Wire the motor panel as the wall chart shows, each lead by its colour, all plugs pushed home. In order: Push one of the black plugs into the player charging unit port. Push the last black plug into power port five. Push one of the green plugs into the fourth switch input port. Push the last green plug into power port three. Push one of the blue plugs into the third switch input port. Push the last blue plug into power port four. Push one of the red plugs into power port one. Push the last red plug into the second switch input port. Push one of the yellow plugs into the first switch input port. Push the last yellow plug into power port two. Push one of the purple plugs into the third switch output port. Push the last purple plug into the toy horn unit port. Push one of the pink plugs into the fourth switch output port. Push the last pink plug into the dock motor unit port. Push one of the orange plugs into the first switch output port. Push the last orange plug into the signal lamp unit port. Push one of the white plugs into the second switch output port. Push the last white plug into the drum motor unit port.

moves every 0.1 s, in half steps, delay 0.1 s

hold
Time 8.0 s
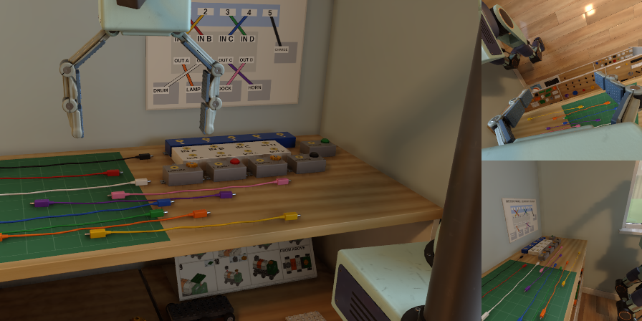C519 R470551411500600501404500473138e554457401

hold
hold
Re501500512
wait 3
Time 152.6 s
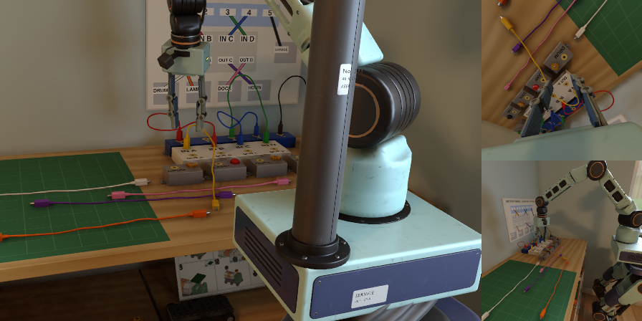C519 R473591563502600509401500517046e497482483

R528502445463488504500
R530500444464488502500
R530502444464488502500
R530504446462488502500
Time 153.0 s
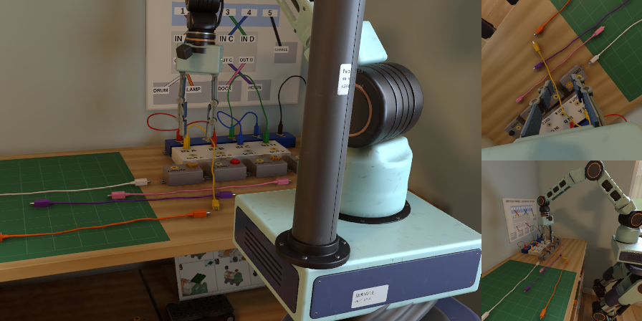C519 R479591551499598483400500508046e502482488

R526508451462488502500e502530536
R523514456465488500500
R518524464463486498500
R516534471463486498500
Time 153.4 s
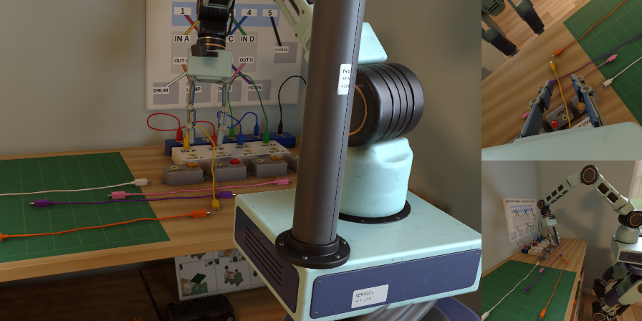C519 R484593540501590457400500498046e502490497

R512540478465488499500
R511544482468490497500
R508546488472490496500
R505544489478492498500
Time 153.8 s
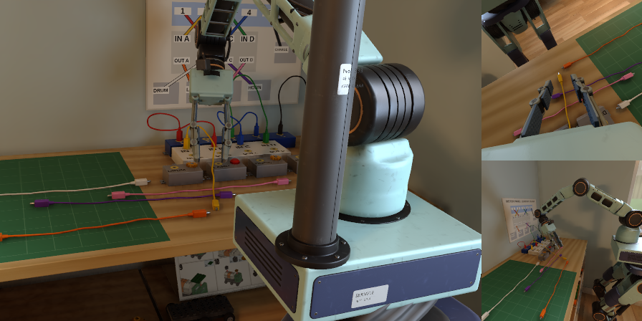C519 R487602536508576435401501489046e501507508

R505534491484496498500
R504524493492498498500
R501516496496498499500
R501508498
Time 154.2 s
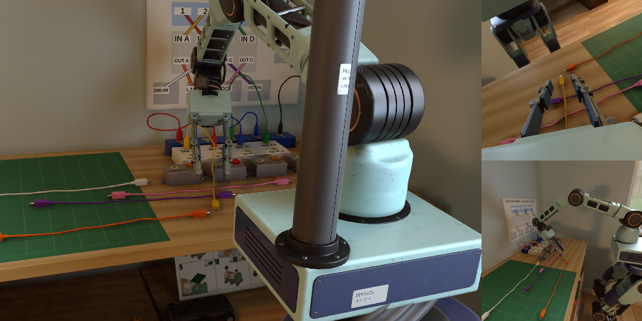C519 R488609534511569428401501485046e500516511

hold
hold
hold
hold
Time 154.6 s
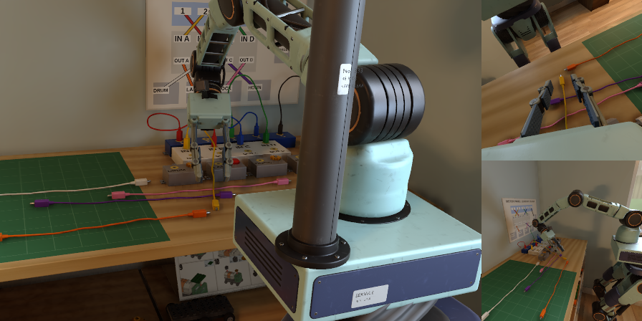C519 R488609534512568428401501485046e501516512

R501502498500500500481
R501506496
R503516488500504500500
R508526479
R508534477500504500500
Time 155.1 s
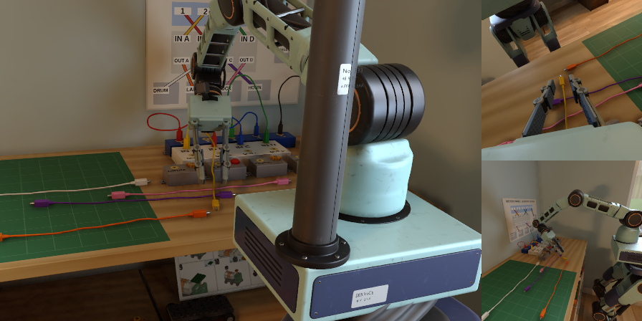C519 R489612532510568428401501487027e500516511

R508536477502506501500
R507532483
R502520492
R499512498
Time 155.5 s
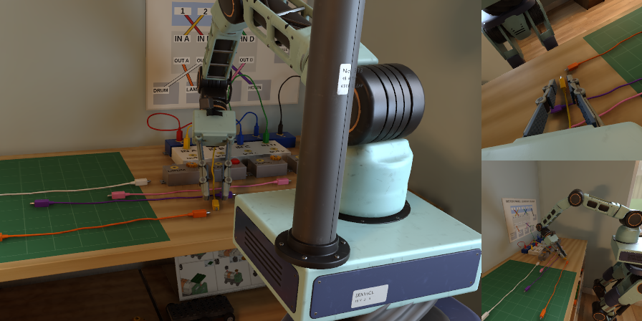C519 R490619528508569428401501489027e500516511

R500506500
R500502500500500500500
hold
hold
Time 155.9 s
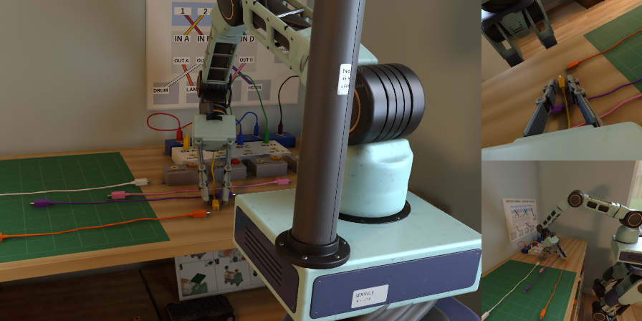C519 R490620528508569428401501489027e500516512

R500500500500500500485
hold
hold
hold
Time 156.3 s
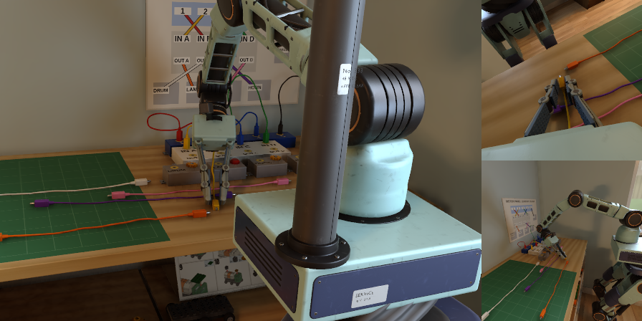C519 R490620528508569428401501489013e500516512

hold
R500504500
R500508500
R500510500
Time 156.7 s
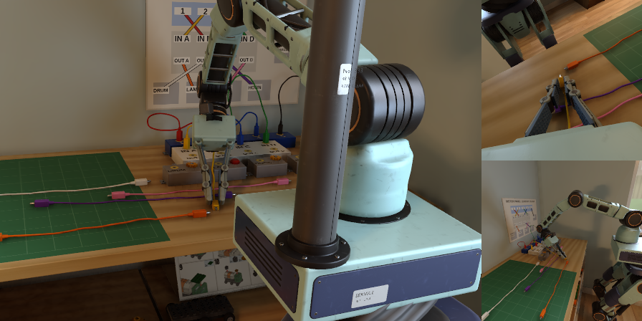C519 R490621528508569428401501489013e500517512

R500510500
R500508500
hold
R500508500500500500493
